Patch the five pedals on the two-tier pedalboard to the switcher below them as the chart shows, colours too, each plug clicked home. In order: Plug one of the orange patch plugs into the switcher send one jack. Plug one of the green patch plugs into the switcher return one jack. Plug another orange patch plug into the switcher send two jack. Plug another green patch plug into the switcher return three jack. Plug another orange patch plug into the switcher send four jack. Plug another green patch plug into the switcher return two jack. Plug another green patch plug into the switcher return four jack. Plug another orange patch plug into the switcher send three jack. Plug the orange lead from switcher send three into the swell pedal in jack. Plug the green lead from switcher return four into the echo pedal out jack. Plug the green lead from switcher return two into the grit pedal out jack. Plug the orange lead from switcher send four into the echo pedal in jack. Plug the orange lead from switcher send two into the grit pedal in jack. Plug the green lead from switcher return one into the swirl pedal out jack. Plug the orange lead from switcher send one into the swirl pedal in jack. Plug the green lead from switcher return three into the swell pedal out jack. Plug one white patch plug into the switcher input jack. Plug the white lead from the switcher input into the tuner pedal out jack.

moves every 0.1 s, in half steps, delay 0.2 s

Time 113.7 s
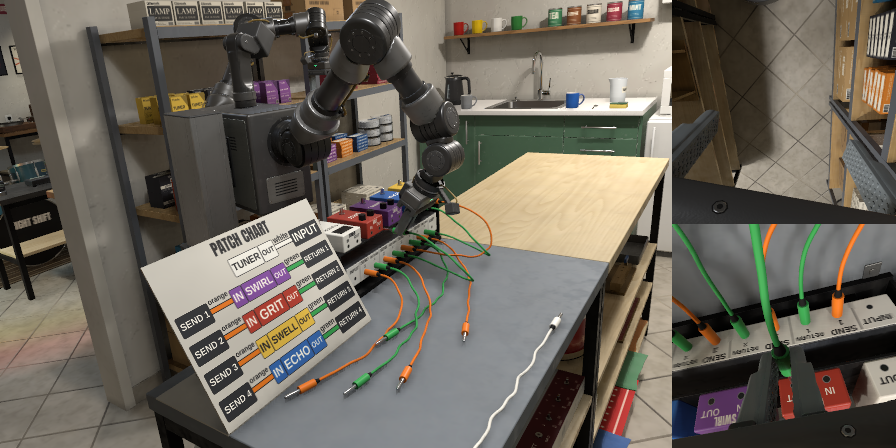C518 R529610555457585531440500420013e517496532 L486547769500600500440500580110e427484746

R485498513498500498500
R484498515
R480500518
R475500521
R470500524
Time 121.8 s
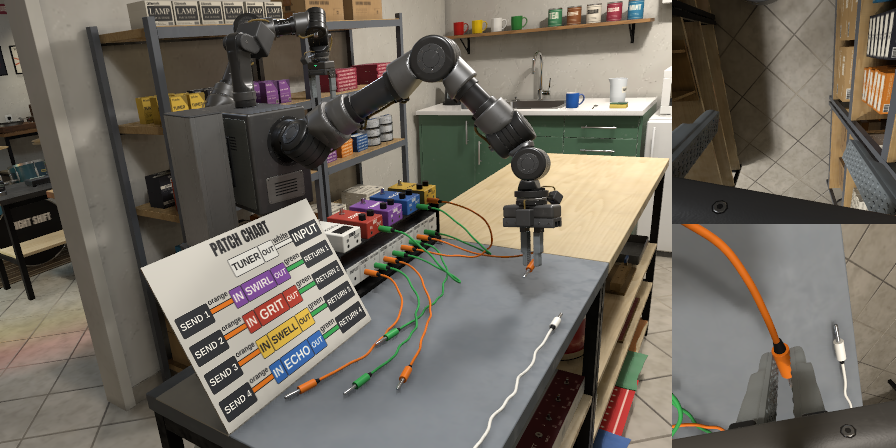C518 R599620527498597477569485429013e552508564 L486547769500600500440500580110e427484746

R462446614502560502500e470472477
R438452611502568511500e479490467
R418462607504576517500e484502462
R405472604508582520500
R395484599513586523500
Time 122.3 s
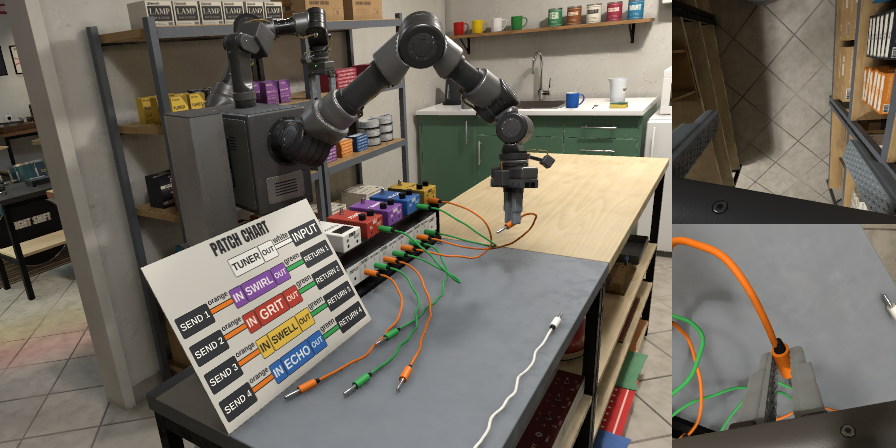C518 R591606555488598481526485405013e545502558 L486547769500600500440500580110e427484746

R388496596519588525500
R388510587522582521500
R394524580521572517500
R413532566518552512500
R439530550514528509500
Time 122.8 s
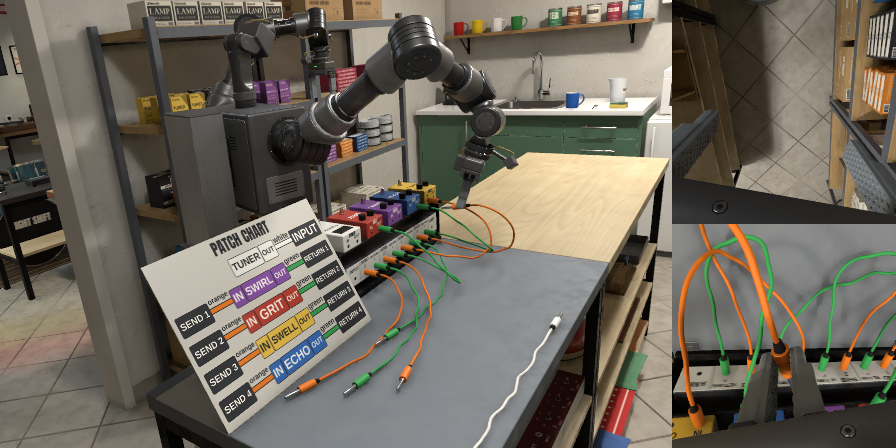C518 R564604579468594511457496410013e537512536 L486547769500600500440500580110e427484746

R469520530509510504500
R487510513503504503500
hold
hold
R500500500
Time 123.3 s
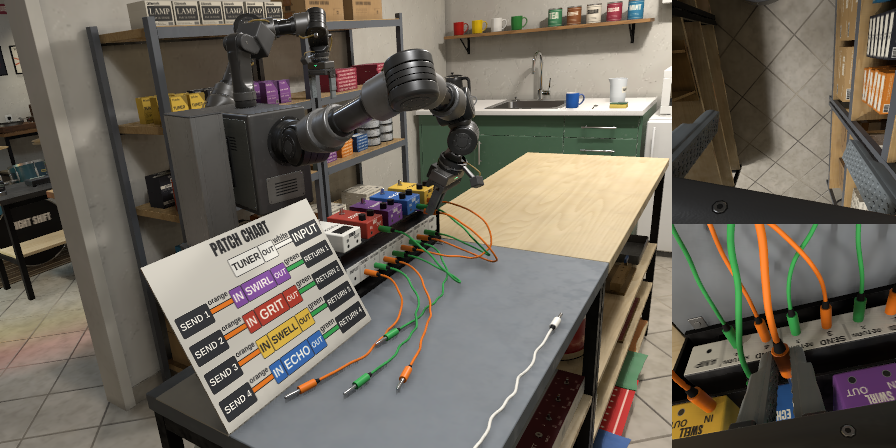C518 R553610587466591525440500420013e536521527 L486547769500600500440500580110e427484746

hold
hold
R495500505500500498500
R488500509
R485500511
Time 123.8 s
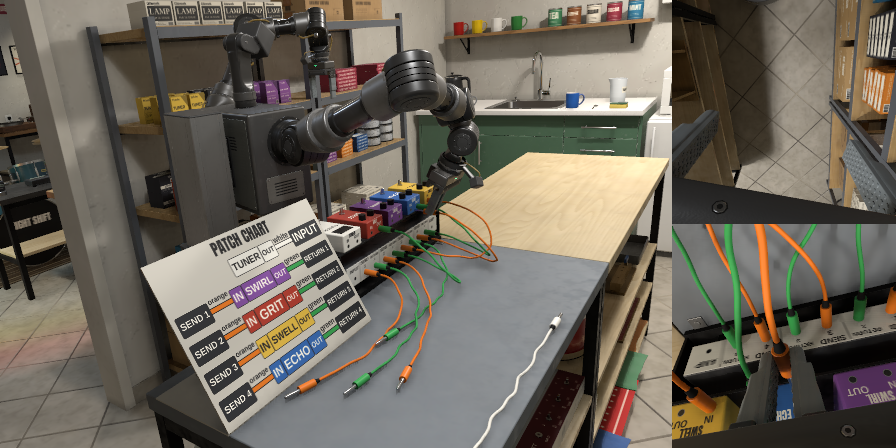C518 R553610587466591525440500420013e535521527 L486547769500600500440500580110e427484746

R483498513
R480500516
R473500521
R470500524
R467500527500500500500
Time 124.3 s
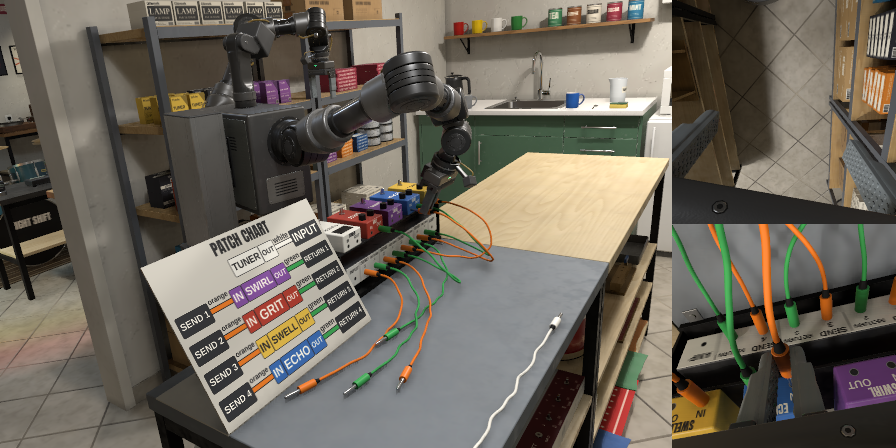C518 R549610590467591525440500420013e535522526 L486547769500600500440500580110e427484746

R470500524
R477500519
hold
R485500513503498503500
R492500506
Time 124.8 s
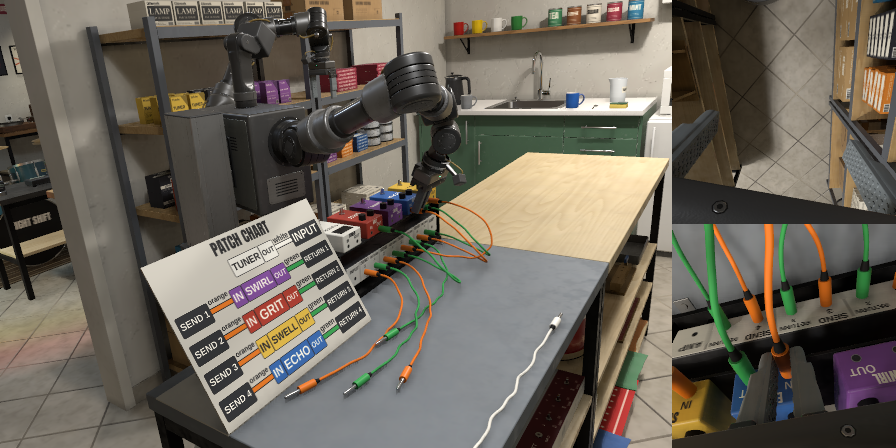C518 R545610593468592524440500420013e535521527 L487546768500600500440500580110e427484746

R500500502
R500500500
hold
hold
R500500500502500502515
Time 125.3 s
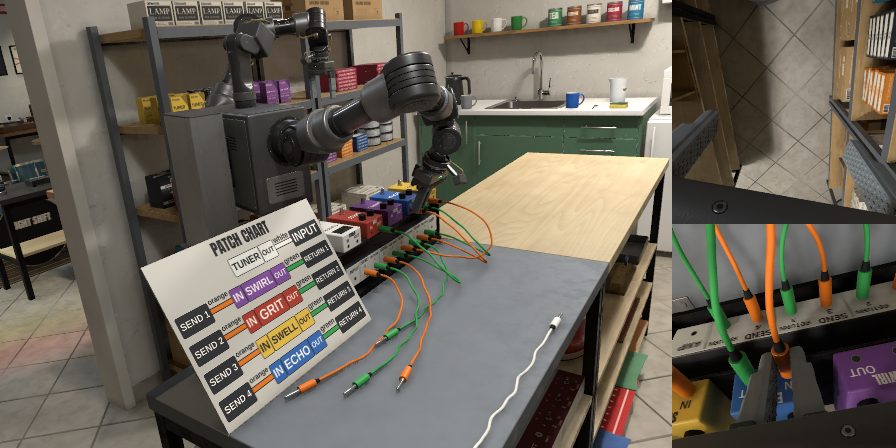C518 R545610593467591524441500419013e535522526 L486547769500600500440500580110e427484746

hold
R500498500500500500500
R500500500
hold
R500500500
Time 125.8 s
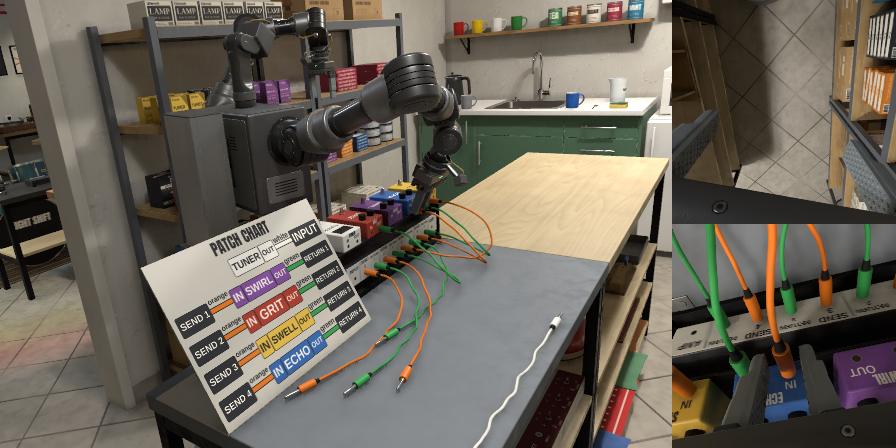C518 R545610593467591525441500419028e535522526 L486547769500600500440500580110e427484746

hold
hold
R512486482
R524472456500498500500
R531462411503488503500e459460491
R530462369507476506500e455444500
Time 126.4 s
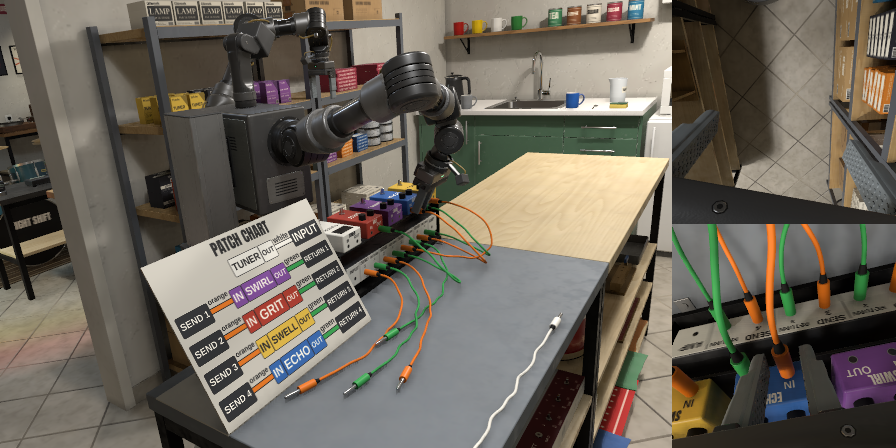C518 R548607590467591525441500419028e533520525 L486547769500600500440500580110e427484746

R528470338512466511500e477440521
R527480328515460516500e516442555
R523490343514462518500
R523496362513466515500
R520500373511468515500
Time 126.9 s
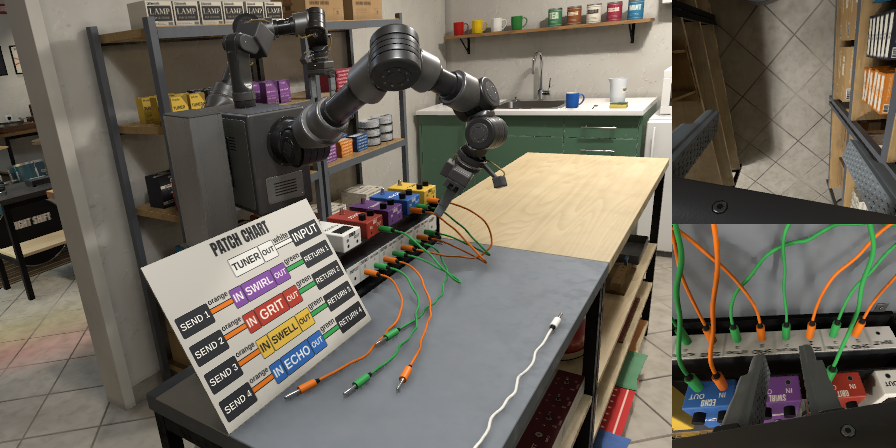C518 R555600552451584523465505407028e532507533 L486546768500600500440500580110e427484746

R515504372511466517500
R509508369509464516500
R506510364507462516500e584586564
R494514353505458515500e557588527
R478518343503450515500
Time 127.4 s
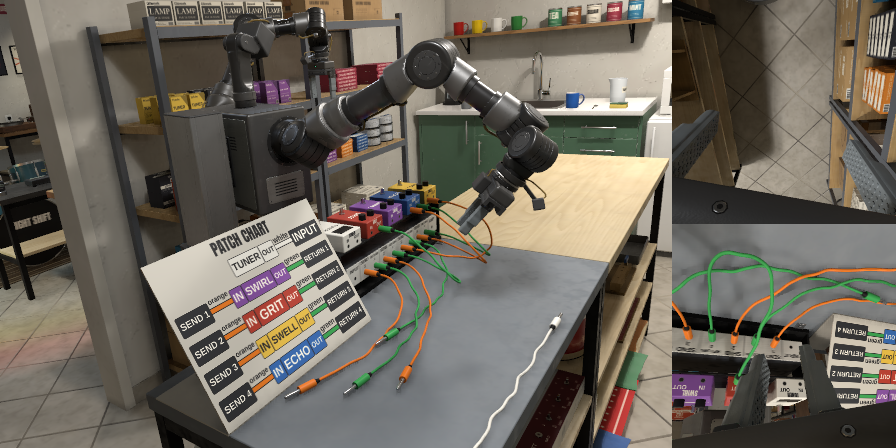C518 R560601519435575514492512401028e555519556 L486547769500600500440500580110e427484746

R456526349500446508500
R439534361498444500500
R421542380496440489500
R408548397496438483500
R399558412499438479500
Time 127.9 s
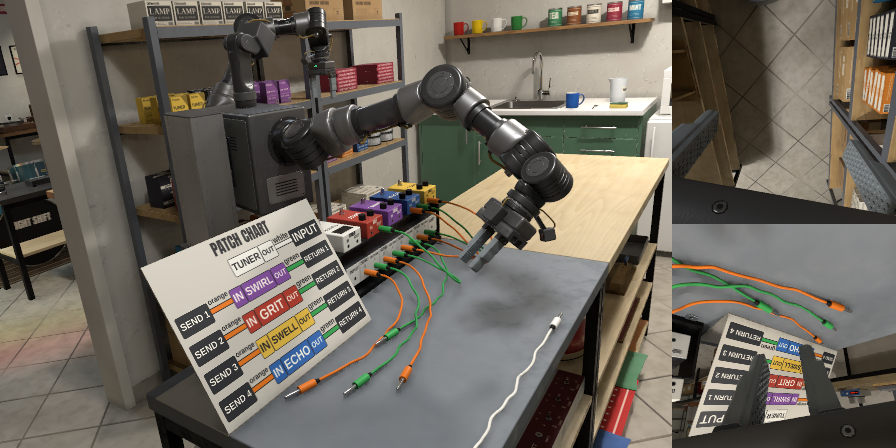C518 R550608483432572483536512408028e557529551 L486547768500600500440500580110e427484746

R394570423501438476500
R401586439503438476500
R416594454505438479500
R440582476505446485500
R462560494505458489500
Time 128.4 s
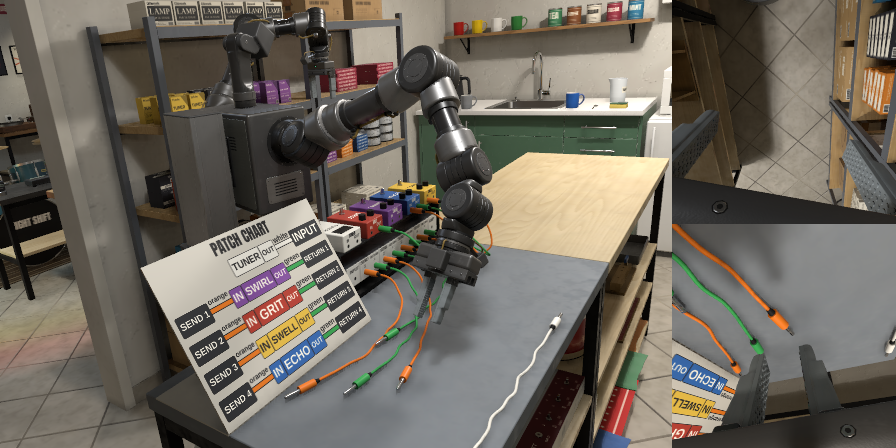C518 R526626464464582456580503440028e545521537 L486547769500600500440500580110e427484746

R483532502501476494500
R493514505500490498500
hold
hold
hold
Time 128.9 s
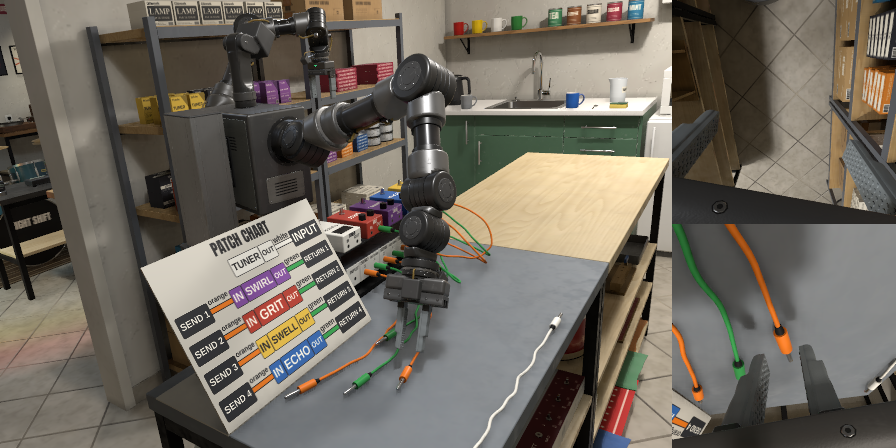C518 R521634463477585452590500457028e543524533 L486547769500600500440500580110e427484746

hold
R492520488
R486538478500498498500
R485544476
R492534482
R494520488
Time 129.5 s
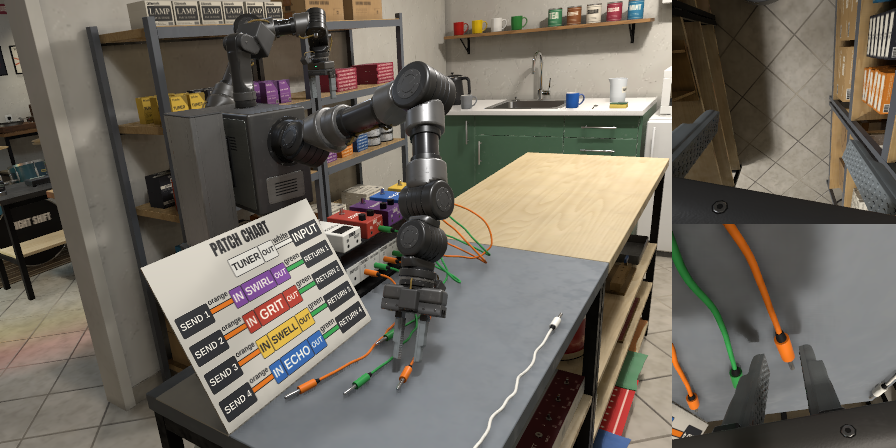C518 R519641460478585452591500457028e542529529 L486547768500600500440500580110e427484746

R497508497
hold
hold
hold
hold
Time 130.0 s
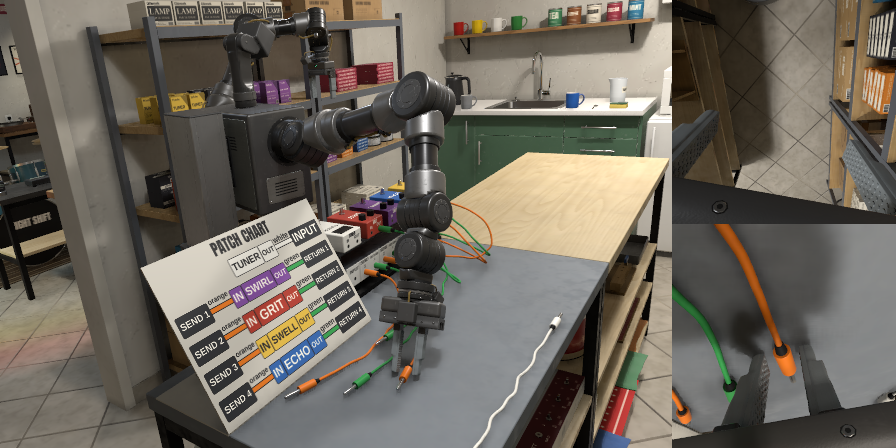C518 R518643459478585452591500458028e541532527 L486547769500600500440500580110e427484746

R500500500500500500472
hold
hold
hold
hold
hold
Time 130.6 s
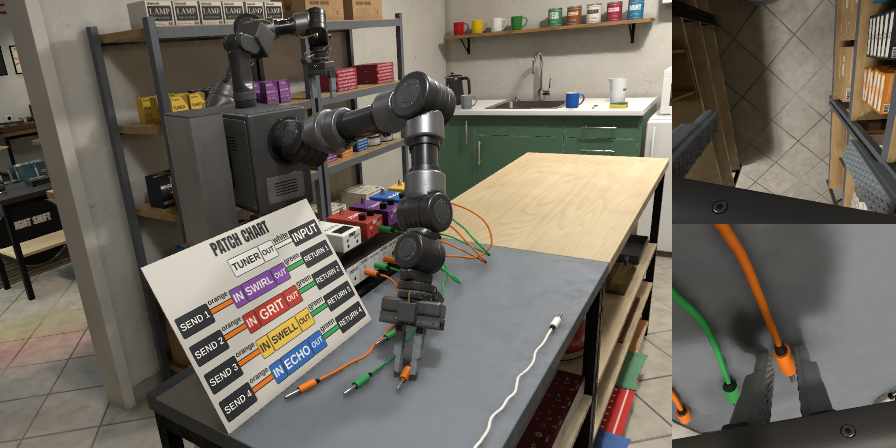C518 R519643459478585452591500458013e541532527 L486547769500600500440500580110e427484746

R502490502
R502472509
R506444520500508500500
R509418535500522500500
R511406550503536497500
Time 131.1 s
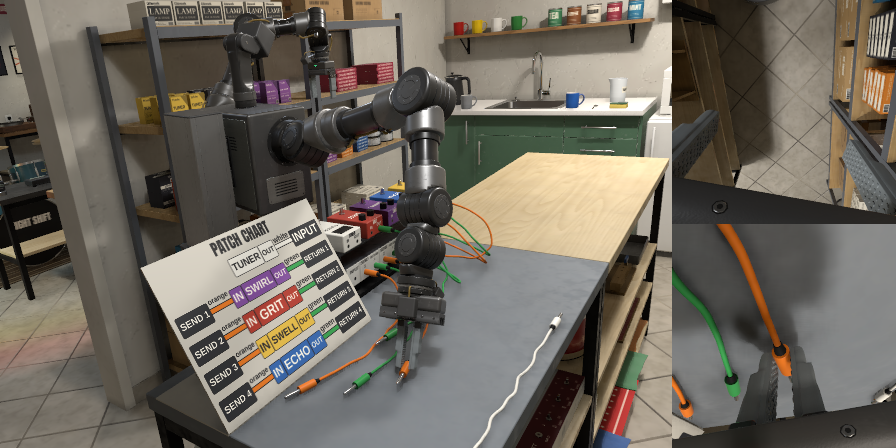C518 R519638461477585453590499456013e542527530 L486547768500600500440500580110e427484746

R515408561503548495500
R517416569506556493500
R521422579506560491500
R523430587504560491500
R526438592504560493500
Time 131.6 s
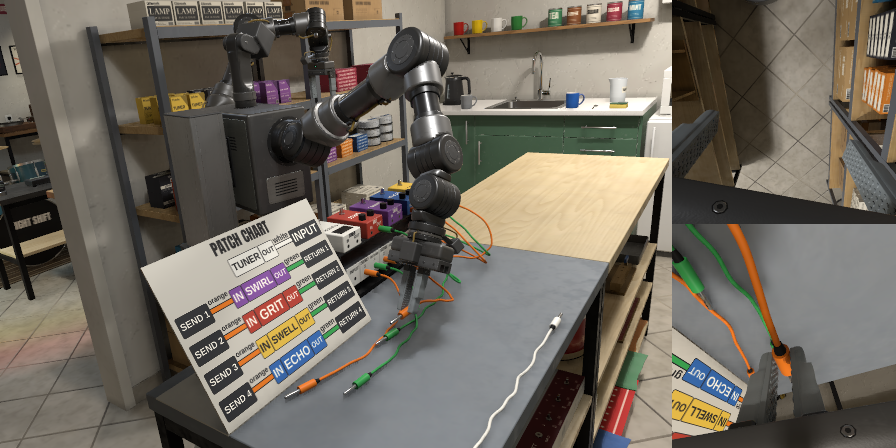C518 R523615476465588467565497424013e540507543 L486547769500600500440500580110e427484746

R528446601501560494500
R528456605501560494500
R527466609500560498500
R524474610502562500500
R519484615503564503500
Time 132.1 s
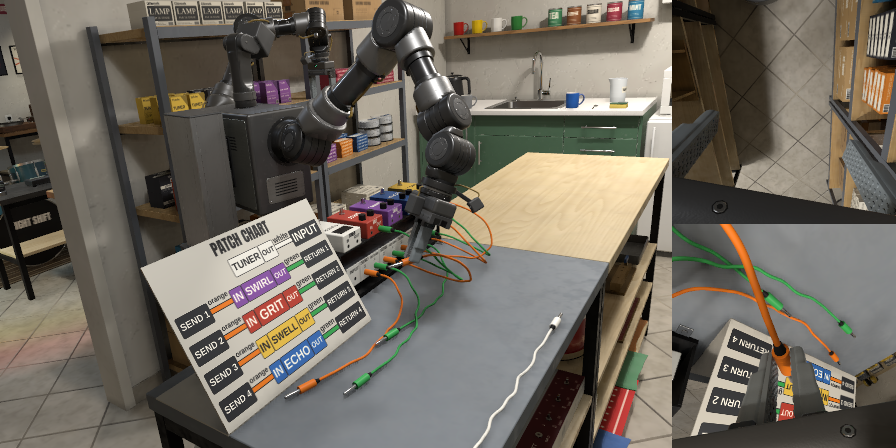C518 R529603501459590488518495402013e534493554 L486547769500600500440500580110e427484746

R514492618505564505500
R508504621506564508500
R500514619508566508500e463496463
R487528610508560508500e461504448
R474536599509552506500e462512440
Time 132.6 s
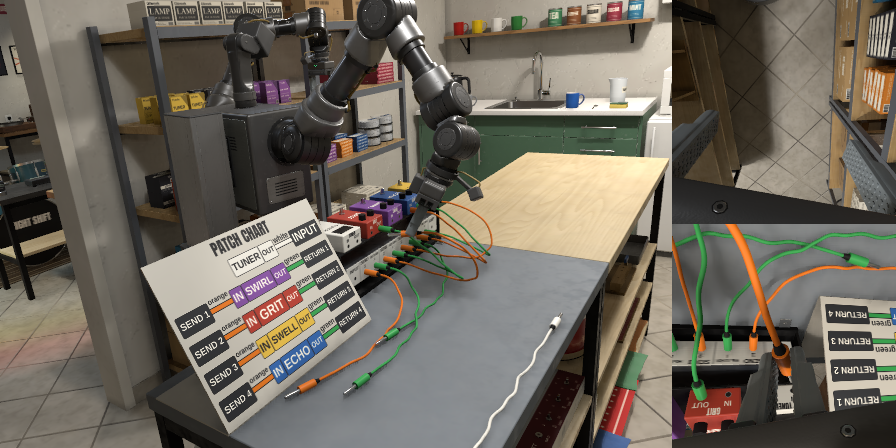C518 R531602534455588518458498409013e526488552 L486547769500600500440500580110e427484746

R469538575507536506500
R471530549505518503500
R482518527
R491508512502500500500
hold
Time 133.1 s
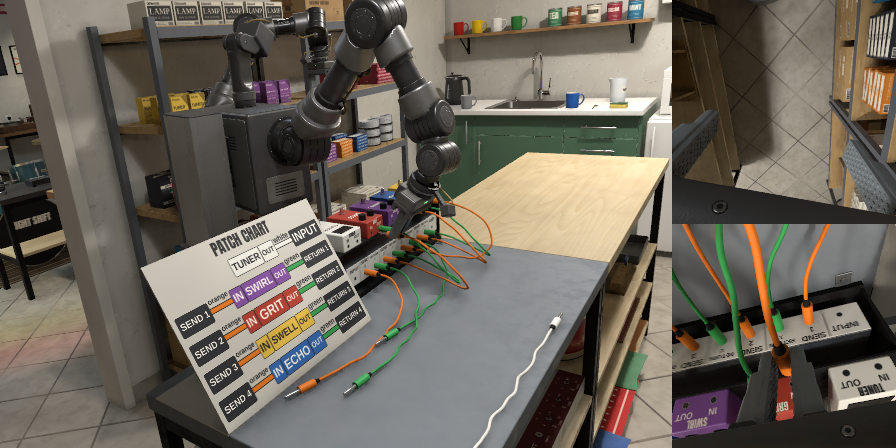C518 R524609547457585531440499420013e521491542 L486547768500600500440500580110e427484746

hold
hold
hold
R495498503497500495500
R490498508495500493500
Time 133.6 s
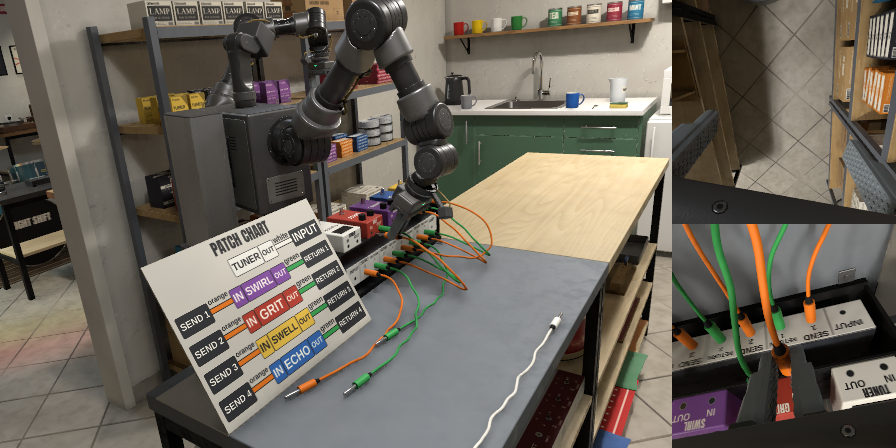C518 R524610548457585531441500420013e521491541 L486547769500600500440500580110e427484746

R485500511
R483500513498500498500
R478500516
R470500522
R468500524
